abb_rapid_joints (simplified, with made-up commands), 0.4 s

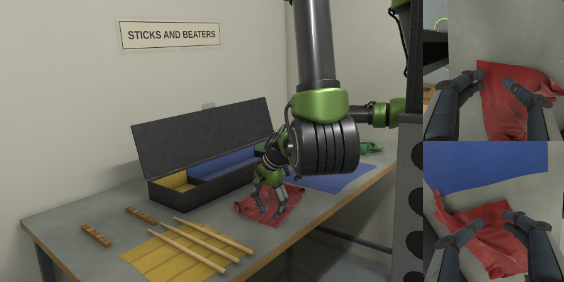R joints -20 -23 112 -25 -55 -144, 371 -161 869, 2 -3 -100, -99 16 -2, 32, tips 0 -25 145, 12 24 147, -12 24 147. L joints -46 -25 109 -36 -62 -116, 296 77 839, 0 0 -100, 99 13 0, 31, tips 0 25 146, 12 -23 147, -12 -23 147. Torso joints 750. Base. Camera -289 822 1295, 72 -65 -24, -68 -73 -8
T_ROB_R: MoveAbsJ [-19.9,-22.9,112.4,-24.5,-55.2,-143.6], v10, fine, tool0;
T_ROB_R: g_MoveTo 31.6;
T_ROB_R: Set_thumb [0.0,-24.9,145.5];
T_ROB_R: Set_index [11.5,23.6,146.6];
T_ROB_R: Set_middle [-11.5,24.0,146.8];
T_ROB_L: MoveAbsJ [-46.2,-25.2,109.0,-35.6,-62.4,-115.7], v10, fine, tool0;
T_ROB_L: g_MoveTo 31.2;
T_ROB_L: Set_thumb [0.0,24.8,145.6];
T_ROB_L: Set_index [11.5,-23.4,146.6];
T_ROB_L: Set_middle [-11.5,-23.5,146.6];
Set_torso [750.1];
Set_base [0.0,0.0,0.0];

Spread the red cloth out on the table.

T_ROB_R: MoveAbsJ [-26.1,-18.4,108.1,-38.8,-67.9,-120.5], v150, fine, tool0;
T_ROB_R: g_MoveTo 31.3;
T_ROB_R: Set_index [11.5,23.2,146.5];
T_ROB_R: Set_middle [-11.5,23.9,146.8];
T_ROB_L: MoveAbsJ [-46.5,-25.2,107.9,-36.0,-61.7,-114.7], v20, fine, tool0;
T_ROB_L: Set_thumb [0.0,24.1,144.9];
T_ROB_L: Set_index [11.5,-23.1,146.4];
T_ROB_L: Set_middle [-11.5,-23.0,146.4];
Set_base [-0.1,0.0,0.0];
